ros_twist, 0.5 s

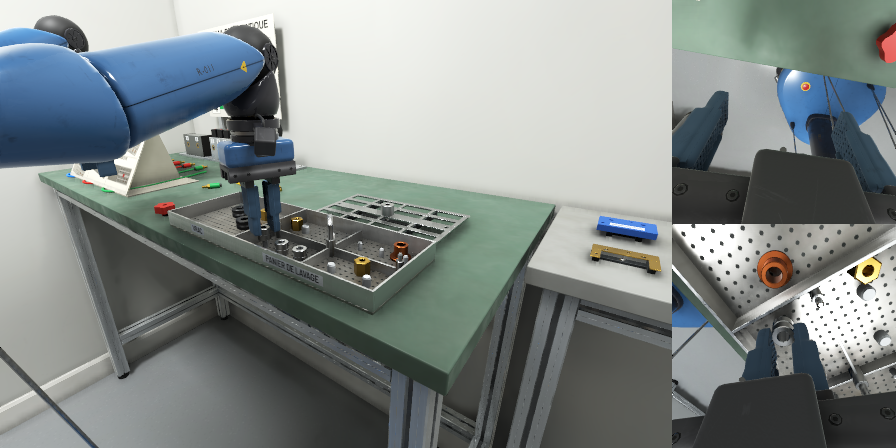R 424 -111 44, 0 0 -100, 94 -33 0, 18. L 342 296 99, 0 0 -100, 0 -100 0, 94. Base. Camera 131 -497 224, 72 60 -36, 64 -77 -2

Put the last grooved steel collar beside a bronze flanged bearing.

right_twist: {linear: {x: 0.001, y: 0.000, z: -0.024}, angular: {x: 0.00, y: 0.00, z: 0.00}}
right_gripper: {position: 0.000}
left_twist: {linear: {x: 0.000, y: 0.000, z: 0.000}, angular: {x: 0.00, y: 0.00, z: 0.00}}
left_gripper: {position: 0.094}
cmd_vel: {linear: {x: 0.000, y: 0.000}, angular: {z: 0.000}}
